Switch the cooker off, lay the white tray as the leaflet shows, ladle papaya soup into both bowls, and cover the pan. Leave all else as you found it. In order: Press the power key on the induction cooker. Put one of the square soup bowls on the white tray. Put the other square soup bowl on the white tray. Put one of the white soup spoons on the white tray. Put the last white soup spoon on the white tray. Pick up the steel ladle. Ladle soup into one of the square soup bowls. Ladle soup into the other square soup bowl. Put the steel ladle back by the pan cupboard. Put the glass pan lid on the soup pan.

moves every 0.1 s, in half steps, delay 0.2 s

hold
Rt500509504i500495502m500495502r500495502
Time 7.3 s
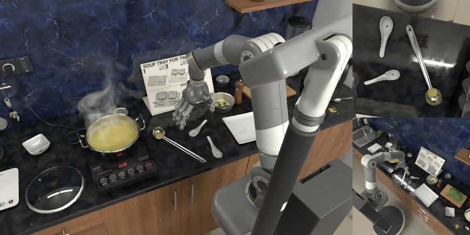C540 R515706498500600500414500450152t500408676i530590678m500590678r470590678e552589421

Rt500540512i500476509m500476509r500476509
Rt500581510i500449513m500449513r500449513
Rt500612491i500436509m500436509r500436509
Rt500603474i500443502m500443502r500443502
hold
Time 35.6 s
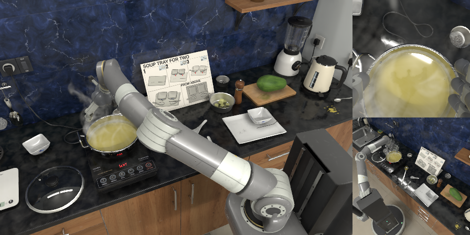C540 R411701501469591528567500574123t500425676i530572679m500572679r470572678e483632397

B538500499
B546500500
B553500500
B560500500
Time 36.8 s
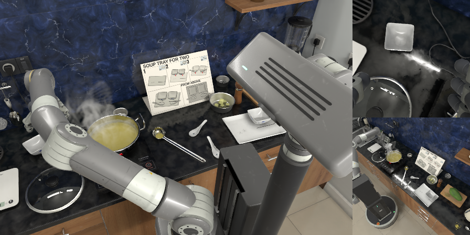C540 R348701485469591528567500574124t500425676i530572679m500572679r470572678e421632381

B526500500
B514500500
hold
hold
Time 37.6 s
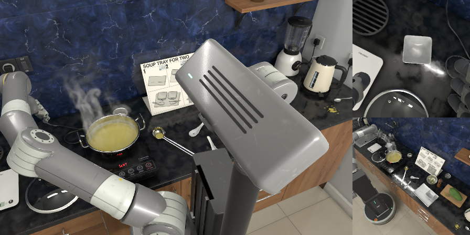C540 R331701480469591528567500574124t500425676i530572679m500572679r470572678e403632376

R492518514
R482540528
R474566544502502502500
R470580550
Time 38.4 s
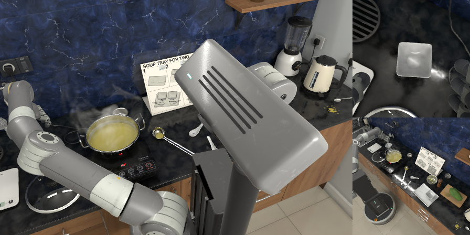C540 R324719491469590529568500573124t500425676i530572679m500572679r470572678e400647389

R480572534
R486552522
R492526510502500504500
hold
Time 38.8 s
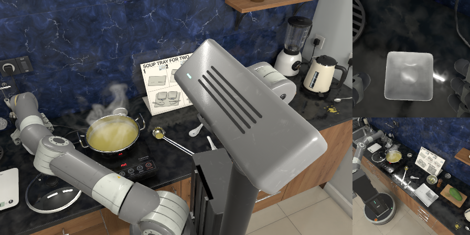C540 R319736500469590531569499572124t500425676i530572679m500572679r470572678e400664402

hold
hold
R498512500
R494526500
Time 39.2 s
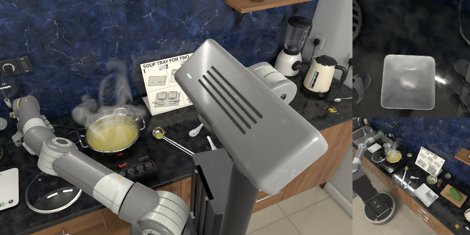C540 R318741502467589531569500572124t500425676i530572679m500572679r470572678e401666403

R494542500
R496548500
R498548498
R500538498
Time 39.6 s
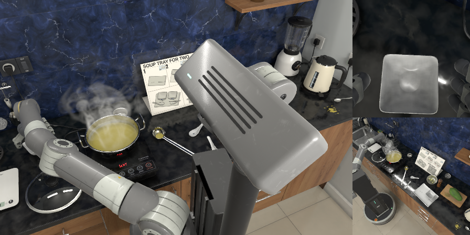C540 R317746502467589532569500572124t500425676i530572679m500572679r470572678e401670404

R502528498
R500516500
R500506500
hold
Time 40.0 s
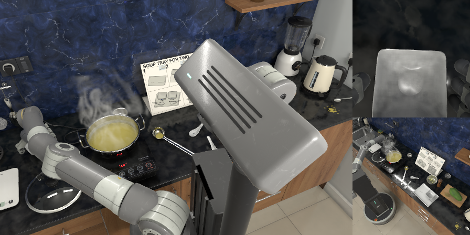C540 R317755502467589532569500572124t500425676i530572679m500572679r470572678e401674405

hold
Rt500505500i500497500m500497500r500497500
R500500500t500513500i500489500m500489500r500489500
Rr500489500
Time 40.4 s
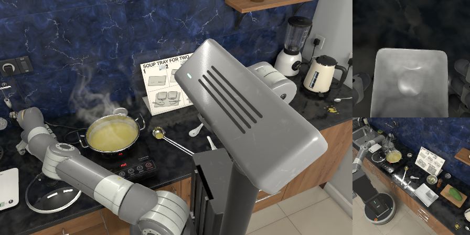C540 R317756502467589532569500572124t500425676i530572679m500572679r470572678e401675405

Ri500489500m500489500r500489500
Rt500505500i500489500m500489500r500489500
Rt500504500i500489500m500489500r500489500
Rt500493500i500502500m500489500r500489500
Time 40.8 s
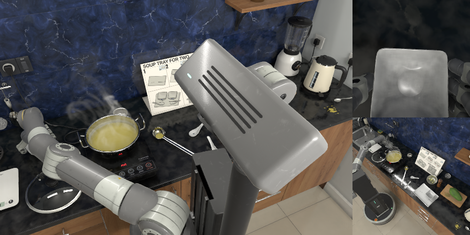C540 R317756502467589532569500572103t500436676i530563678m500562678r470563678e401675405

Rt500499500i500500499m500501500r500501500
Rt500506501i500498500m500501500r500502500
Rt500515501i500494500m500500499r500501500
Rt500513501m500497500r500498500
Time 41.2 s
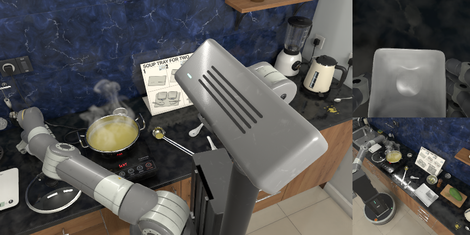C540 R317756502467589532569500572099t500432676i530559678m500554679r470550678e401675405

Rt500514500i500489500m500491500r500493500
Ri500488500m500489500
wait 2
R500490500
R500476498
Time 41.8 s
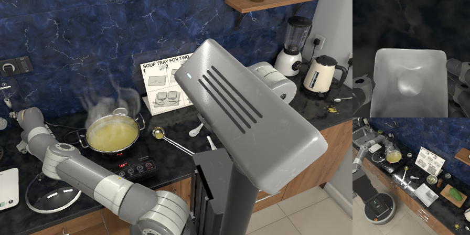C540 R317756502467589532569500572095t500438676i530559678m500556678r470552679e401675405

R502450498e494478492
R504428496
R508416490
R514412488
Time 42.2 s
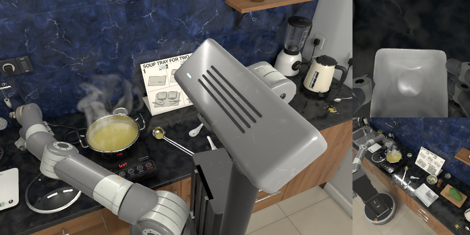C540 R317748502467589532569500572095t500437676i530559678m500556678r470551679e400672404

R518406484
R522400482
R522396480
R522396482
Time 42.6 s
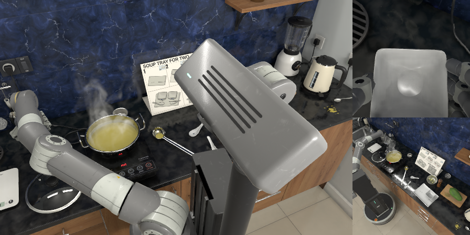C540 R320729499467589532569500572095t500437676i530559678m500556678r470551679e400658398

R522400482e510450476
R522408482
R516426484
R512448490
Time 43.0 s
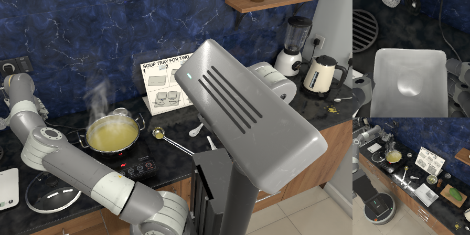C540 R325706495467589532569500572095t500437676i530559678m500556678r470551679e402644391

R506474496
hold
hold
hold
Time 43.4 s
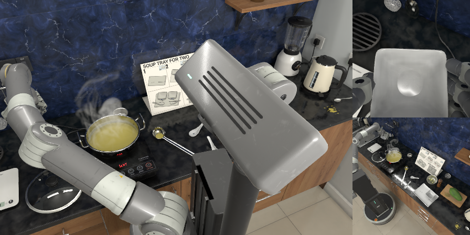C540 R327697493467589532569500572095t500437676i530559678m500556678r470551679e404638388

hold
B493500500
B481500500
B467500500
B456500501
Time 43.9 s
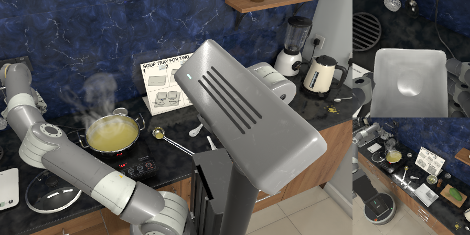C540 R328697493467589532569500572095t500437676i530559678m500556678r470551679e405638389

B447500501
B442500501
B440500500
B441500500
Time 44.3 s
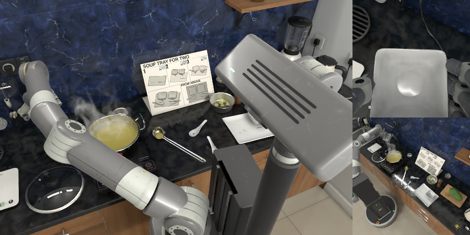C540 R345697498467589532569500572095t500437676i530559678m500556678r470551679e422638393

B445500501
B453500501
B465500500
B478500500
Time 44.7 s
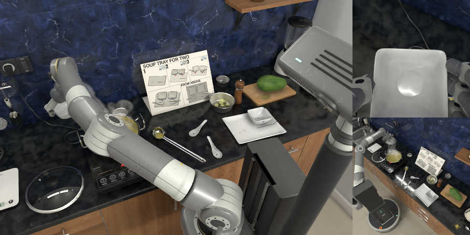C540 R371697504467589531569500572095t500437676i530559678m500556678r470551679e447638399

B490500500
B498500495
B501500486
B501500476
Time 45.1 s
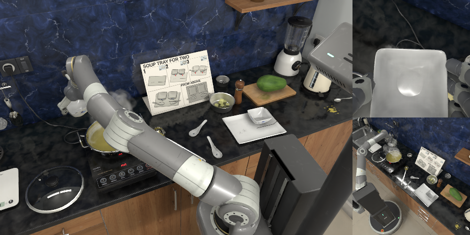C540 R381697506467589531569500572095t500437676i530559678m500556678r470551679e458638402

R504498504 B500500467
R504498504 B500500458
B500500449
R502500500 B500500442
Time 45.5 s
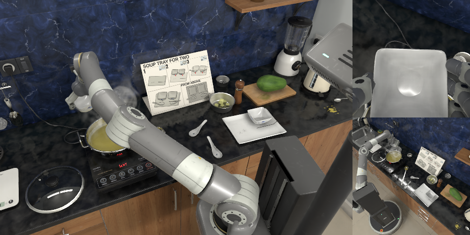C540 R387697515469589533573500569095t500437676i530559678m500556678r470551679e459638408

R502500500 B500500436
B500500431
R502498500 B500500426
B500500423
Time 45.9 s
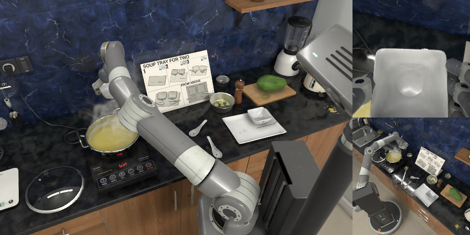C540 R417697544476589538584500554095t500437676i530559678m500556678r470551679e467638424

B500500421
B500500420
B500500421
B500500422
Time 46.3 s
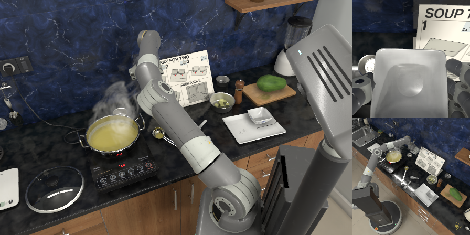C540 R460697571485589543595500533095t500437676i530559678m500556678r470551679e480638443

B500500425
B500500430
B500500436
B500500441
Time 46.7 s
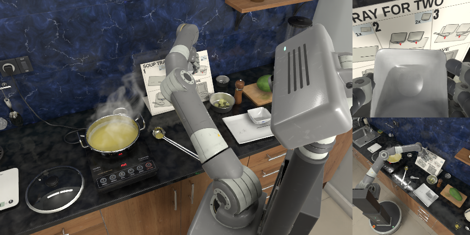C540 R509697588496589545600500509095t500437676i530559678m500556678r470551679e499638459

B500500448
B500500457
R496500500 B500500466
B500500474
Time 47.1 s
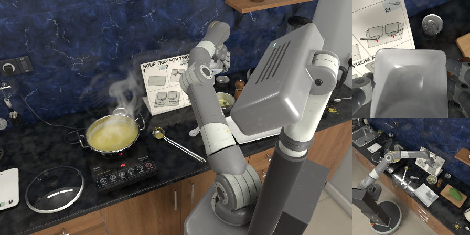C540 R548697593504589545600500491095t500437676i530559678m500556678r470551679e515638468

B500500484
R496498498 B500500494
R496498498
hold
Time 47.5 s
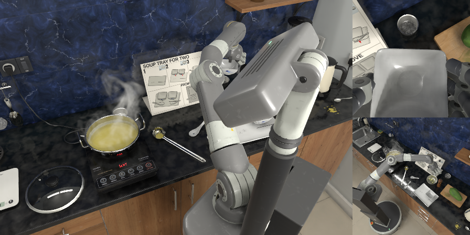C540 R566697593507589545599500483095t500437676i530559678m500556678r470551679e522638471

hold
hold
R502504484498506500500
R504510468498516502500
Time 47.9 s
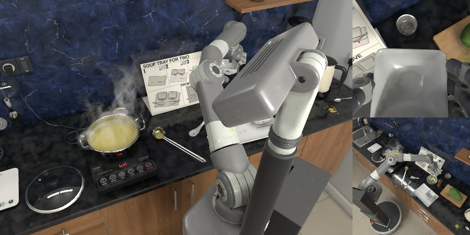C540 R566697593508589545599500483095t500437676i530559678m500556678r470551679e522638471

R508518448496526502500
R513528432494536502500
R517544424494542502500
R523554424494544502500
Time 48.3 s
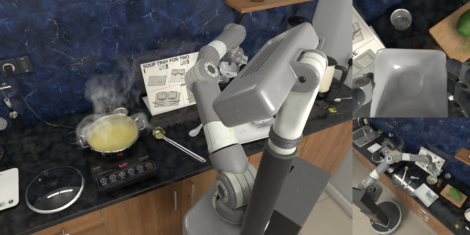C540 R567699588510590543597501475095t500437676i530559678m500556678r470551679e516636468

R527562428494546502500
R527568430494548500500
R525572434496546498500e448554500
R524574438498546496500e450562502
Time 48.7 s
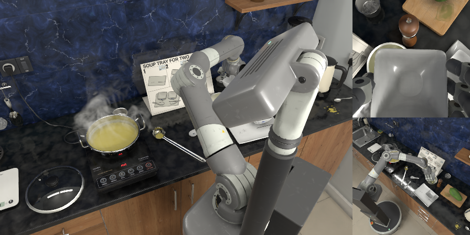C540 R572711570522592534582502442095t500437676i530559678m500556678r470551679e504637463

R524576442500546494500e456566504
R522578446500546494500e460568502
R516576452502542494500e466574504
R512568462502536494500e472570502
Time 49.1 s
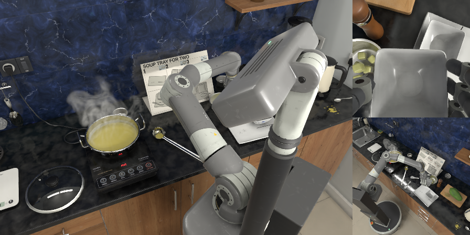C540 R578727556534591523556500417095t500437676i530559678m500556678r470551679e494649463

R508552474502526494500e482554502
R506534484502516496500e490536502
R502516490500508498500e494520500
Re498506500
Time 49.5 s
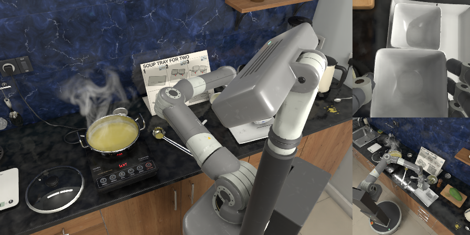C540 R581742547543589515532500405095t500437676i530559678m500556678r470551679e488663464

R500498500
hold
R502502500
R502512500
